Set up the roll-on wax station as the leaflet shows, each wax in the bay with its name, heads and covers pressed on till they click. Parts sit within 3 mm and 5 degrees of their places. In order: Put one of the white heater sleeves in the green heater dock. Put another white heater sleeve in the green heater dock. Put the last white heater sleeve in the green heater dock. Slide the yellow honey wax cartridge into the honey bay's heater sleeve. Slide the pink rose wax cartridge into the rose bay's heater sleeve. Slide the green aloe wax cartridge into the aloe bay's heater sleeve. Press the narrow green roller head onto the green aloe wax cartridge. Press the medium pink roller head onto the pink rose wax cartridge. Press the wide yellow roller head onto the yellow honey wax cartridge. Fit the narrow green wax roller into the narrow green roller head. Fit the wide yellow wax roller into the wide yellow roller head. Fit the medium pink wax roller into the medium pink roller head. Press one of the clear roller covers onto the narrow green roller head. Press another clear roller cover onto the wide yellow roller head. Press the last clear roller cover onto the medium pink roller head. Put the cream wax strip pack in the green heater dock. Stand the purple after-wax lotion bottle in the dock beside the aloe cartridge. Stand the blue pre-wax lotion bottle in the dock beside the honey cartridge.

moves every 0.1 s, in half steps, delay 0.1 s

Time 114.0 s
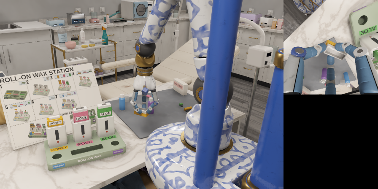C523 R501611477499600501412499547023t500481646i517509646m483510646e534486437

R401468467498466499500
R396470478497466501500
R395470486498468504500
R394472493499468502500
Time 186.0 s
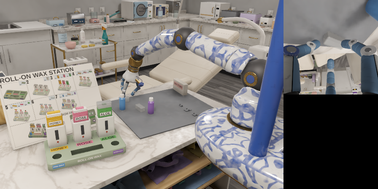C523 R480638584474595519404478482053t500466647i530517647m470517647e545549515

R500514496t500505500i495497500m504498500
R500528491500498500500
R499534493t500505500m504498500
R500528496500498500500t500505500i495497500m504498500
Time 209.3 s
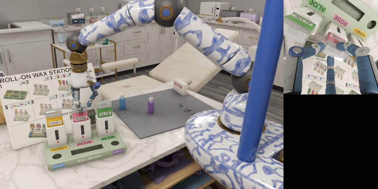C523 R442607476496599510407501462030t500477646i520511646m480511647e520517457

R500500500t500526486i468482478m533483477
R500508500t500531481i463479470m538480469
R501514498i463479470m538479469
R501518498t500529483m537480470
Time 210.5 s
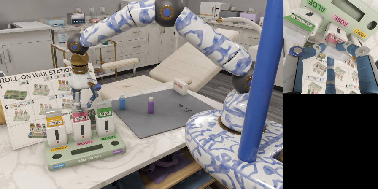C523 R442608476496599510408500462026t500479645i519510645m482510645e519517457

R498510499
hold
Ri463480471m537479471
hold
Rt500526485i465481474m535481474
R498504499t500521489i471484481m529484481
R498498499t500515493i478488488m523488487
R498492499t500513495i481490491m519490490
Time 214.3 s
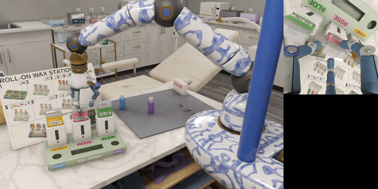C523 R442607476496599510407500462048t500468646i528516646m472516647e520517457

R510444511500504500500
R533438534499512502500m498501500
R556452562499520502500
R570474579501524503500
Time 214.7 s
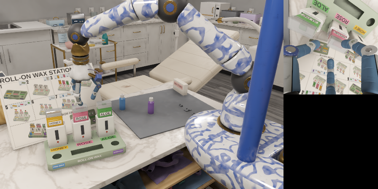C523 R445598479496599510406500466053t500465646i530517646m470517647e524512457

R575494583501526503500
R577508584499526502500
R577514584499526502500e533480519
R577516584502528501500
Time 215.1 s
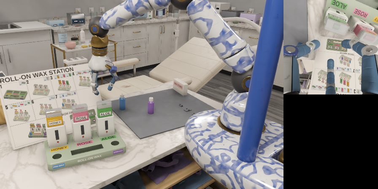C523 R462597499495599511401497485054t500465646i531517646m470517647e535503463

R577518582502528501500
R578516585501528503500
R577516584501526503500
R577516584501526503500
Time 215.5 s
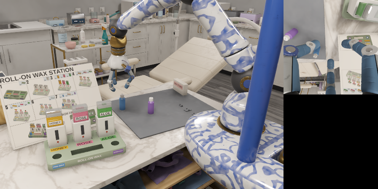C523 R479600516496599513400495506054t500465646i531517646m470517647e541500469

R577518584502526501500
R577518584502528501500
R577518582501528503500
R577516582501526503500
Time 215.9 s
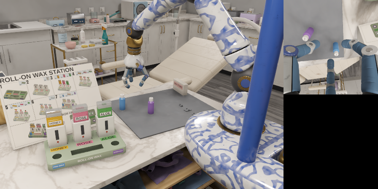C523 R493604532497599514403494522054t500465646i531517646m470517647e544500474

R577516584504526502500
R575516583504526502500
R575516583504528502500
R575518583504528502500
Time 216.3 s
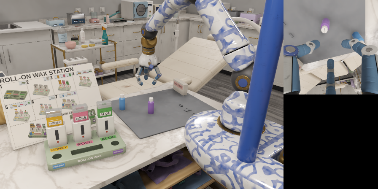C523 R511608551498599516410492543054t500465646i531517646m470517647e549503484

R577518584504526502500
R576516581504526502500
R577516582503528503500
R575516583504526502500e512534547
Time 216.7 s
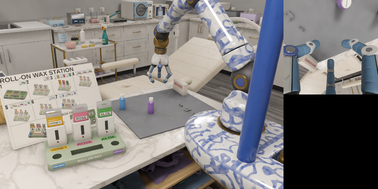C523 R526611567500598517419490558054t500465646i531517646m470517647e551507492

R577518584504526502500e511538549
R577518584504526502500
R577518584504528502500
R577518584504528502500
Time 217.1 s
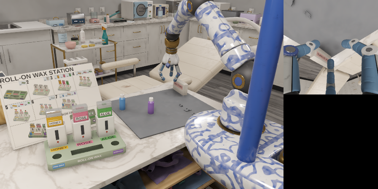C523 R544615587502598519434488574054t500465646i531517646m470517647e556518506

R574520581504526500500
R574526581506526501500
R569532576506524501500
R551538558504518502500
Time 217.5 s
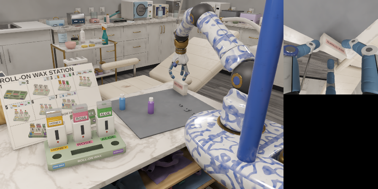C523 R558619602505598519447486584054t500465646i531517646m470517647e560528514

R529538533502510501500
R511524514
hold
R499500502
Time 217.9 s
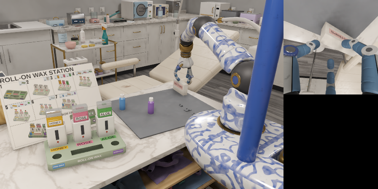C523 R566626610507598520455485588054t500465646i531517646m470517647e565539521

hold
hold
R497498488502506501500
R493496475500510500500
R495496481
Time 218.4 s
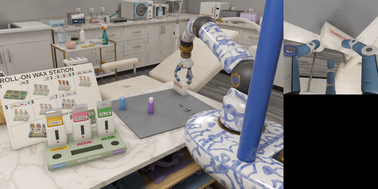C523 R565626610507598521457484589054t500465646i531517646m470517647e564538520

R499498493
R500502500500500500500
hold
hold
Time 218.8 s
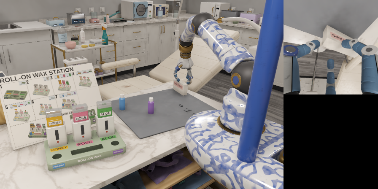C523 R565626607508598520459485590054t500465646i531517646m470517647e563535519

R500518500t500502500i498499500m503499500
R497536501t500504500i496498500m504498500
R497544501m504498500
R500538500t500504500i496498500m504497500
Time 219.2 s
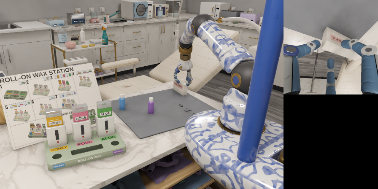C523 R564631607508598520459485590048t500468646i528516646m472516647e563539520

R502522501t500504500i496498500m504497500
R500506500m504497500
Rt500503500i496498500m504498500
Rt500503501m505498500
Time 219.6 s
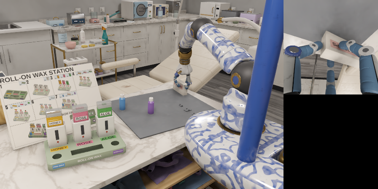C523 R564635607508598520459485590039t500472646i524514646m477513647e563540521

Rt500503501i496498501m505498500
Rt500504501i499499501m501500500
Rt500503499i496498499m505497498
R500498500t500507497i490494495m511494495
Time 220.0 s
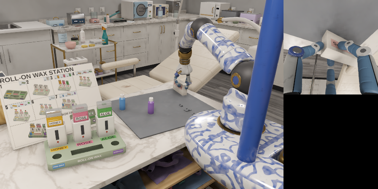C523 R564635607508598520459484590034t500475647i523513647m479512647e563540521

R500488500t500510495i485491492m516491492
R500474500t500507496i488494494m512493494
R500462500t500507497m511494495
R500460500i489495495
